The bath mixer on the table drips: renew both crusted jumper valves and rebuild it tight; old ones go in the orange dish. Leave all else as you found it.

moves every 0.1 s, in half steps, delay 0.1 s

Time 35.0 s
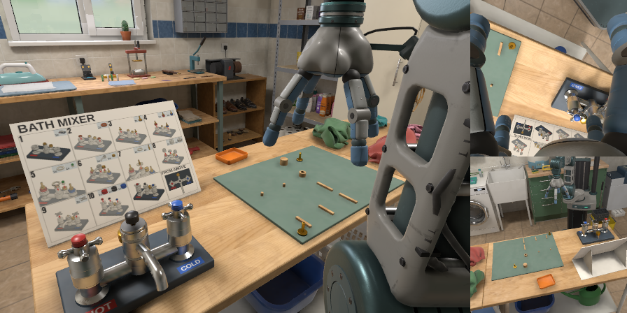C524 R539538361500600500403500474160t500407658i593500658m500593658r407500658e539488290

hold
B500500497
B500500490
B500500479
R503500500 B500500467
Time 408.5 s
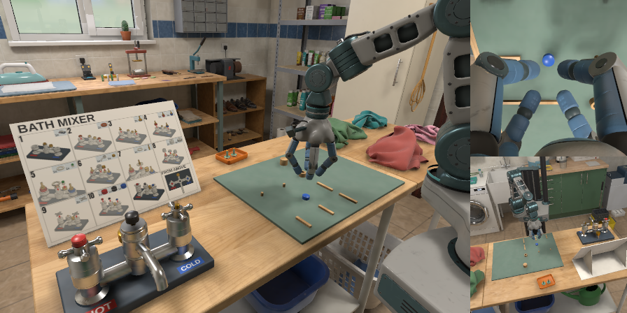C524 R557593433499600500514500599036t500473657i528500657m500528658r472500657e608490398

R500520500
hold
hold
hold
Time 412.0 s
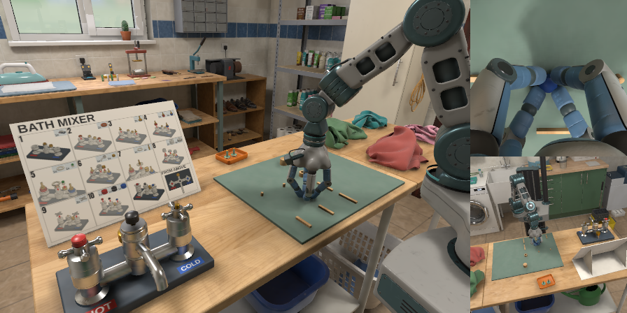C524 R557610433499600500515500599017t500483657i517500657m500519657r481500657e599495404

R488402492
R468400475e531484468
R443412459
R418438439
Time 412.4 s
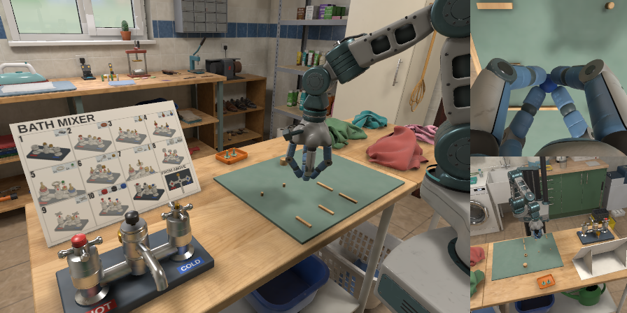C524 R552591430499600501514499599017t500483657i517500657m500518657r481500657e606490398

R398462424
R388474417
R388476417
R390476415
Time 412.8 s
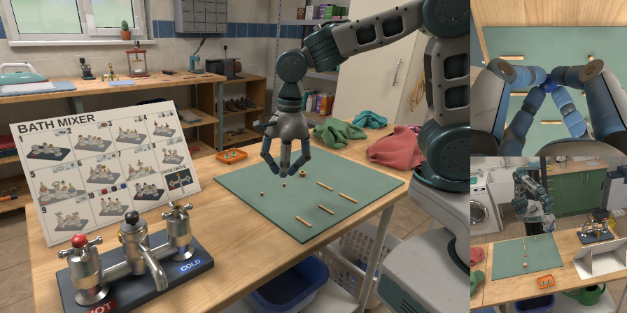C524 R529582413500600501515500599017t500483657i517500657m500518657r481500657e593491393

R390478415
R390478415
R391476417
R391476417
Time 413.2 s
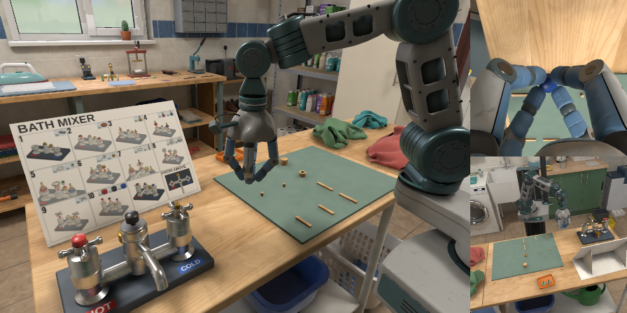C524 R506577395500600500515500599017t500483657i517500657m500518657r481500657e575494387

R391476417
R394478420
R399480423
R411488434e419540461
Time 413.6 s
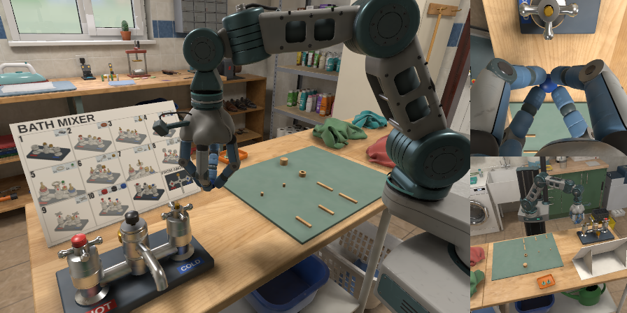C524 R484573379500600500515500599017t500483657i517500657m500518657r481500657e556500377

R429498445
R457514468
R480524486
R495520497
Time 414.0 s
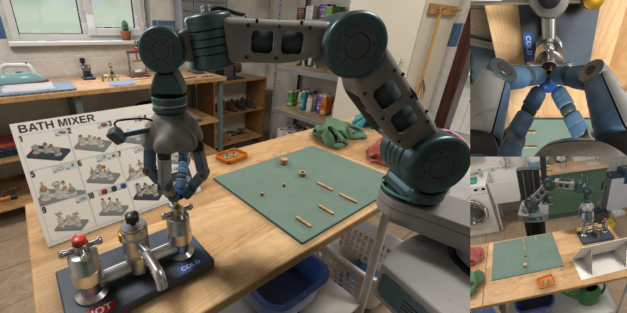C524 R474575371500600500515500599017t500483657i517500657m500518657r481500657e546506373

hold
hold
hold
R500502500
R500506500
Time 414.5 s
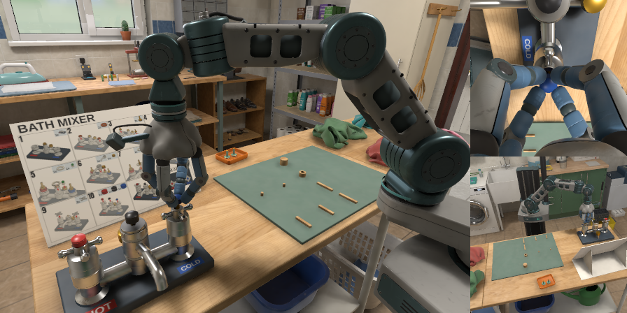C524 R473576371500600500515500599017t500483657i517500657m500518657r481500657e546506373

R500508500
R500508500
R500510500
R500510500
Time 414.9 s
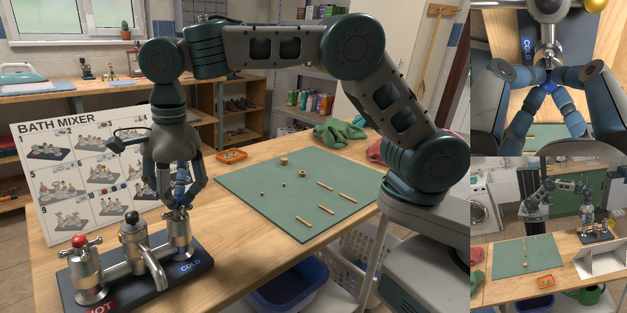C524 R473578371500600500514500599017t500483657i517500657m500518657r481500657e545506373

R501508502
hold
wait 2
R500500500
R500504500
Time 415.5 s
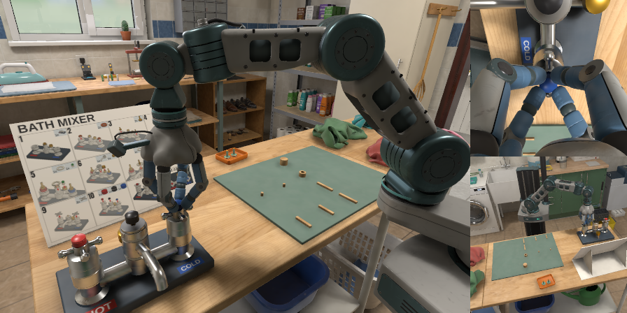C524 R473579371500600500514500599017t500483657i517500657m500518657r481500657e546506373

R500506500
R500508500
R500510500
R500512500
R500512500
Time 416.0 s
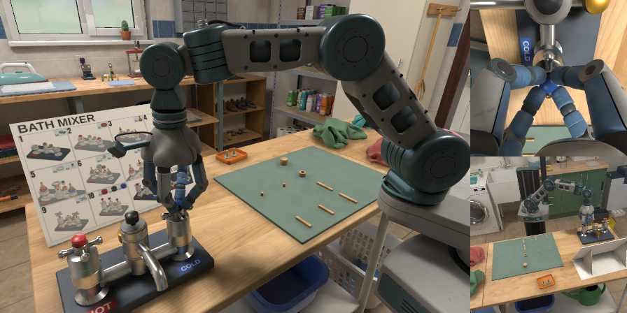C524 R473579371499600500515500599016t500483656i516500657m500518657r481500657e545506373

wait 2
R500504500t500503499i493499497m500494497r507499497
R500498500499496498500t500500501i501500500m500501500r501500500
R500498500t500498500i502500500m500502500r498500500
R500496500t500496500i504500500m500504500r496500500
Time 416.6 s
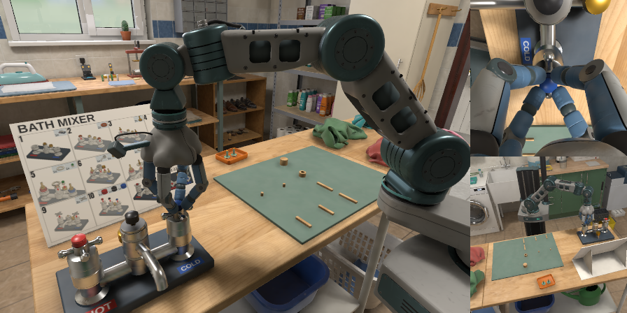C524 R473579371500600500513500599019t500482657i518500658m500520657r480500658e545507373

R502480499t500489500i512500500m500510500r489500500
R503458495t500476500i525500500m500522500r477500500
R517438477500502500500t500470500i533500500m500531500r468500500
R533430458500504500500t500470500i532500500m500531500r470500500
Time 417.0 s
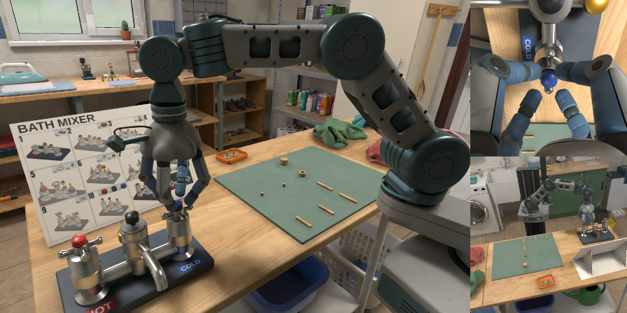C524 R474574370500600500513500599049t500466657i533500658m500533658r466500658e547504372

R545442442i521500499
R549462437t500490500
R541480446
R528486462
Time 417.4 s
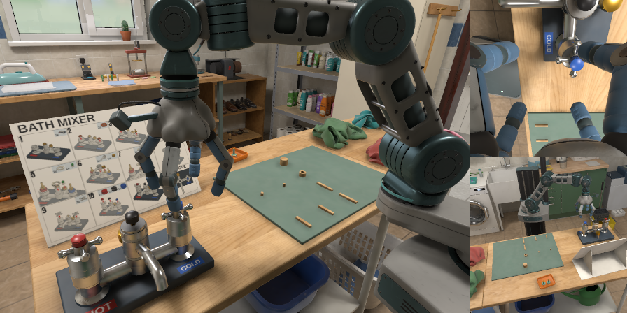C524 R483563358499600500514500599098t500441657i559500657m500558657r442500658e555498368

R514492480
R505498493
hold
hold
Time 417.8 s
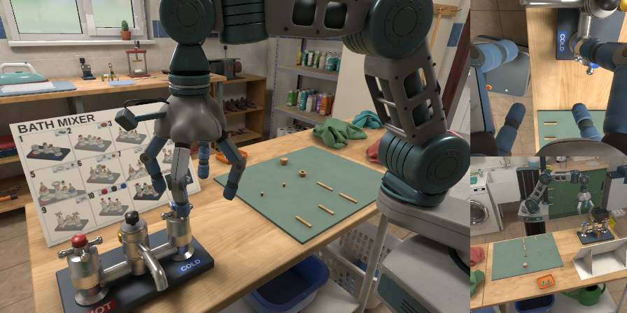C524 R485562354499600500515500599099t500441657i559500657m500559657r441500658e557497367

hold
hold
hold
hold
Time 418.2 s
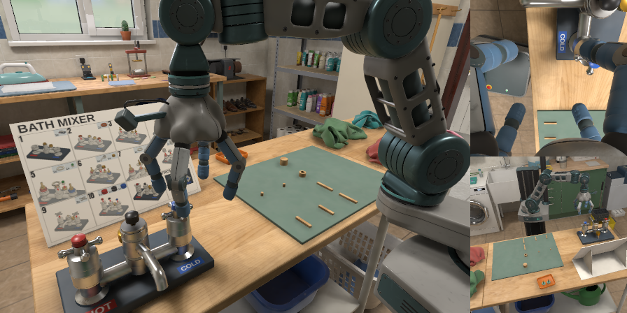C524 R485562355500600500515500599099t500441657i559500657m500559657r441500658e557497368

hold
hold
hold
hold
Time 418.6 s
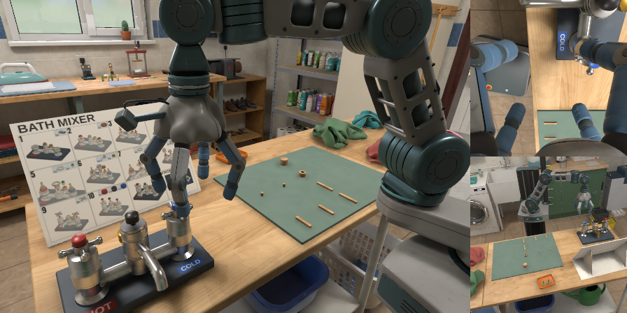C524 R485562355500600500515500599099t500441657i559500657m500559657r441500658e557497368

done
